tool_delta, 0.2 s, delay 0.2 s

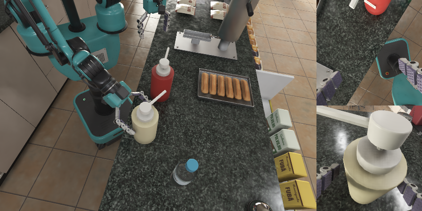R -13 561 294, 68 61 -41, -51 0 -86, 116. L 15 471 700, 3 100 -4, -85 0 -53, 116. Camera 669, 6 84 54, 100 -8 0

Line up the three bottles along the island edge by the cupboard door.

R474482410509500493500 L500500500500500500500
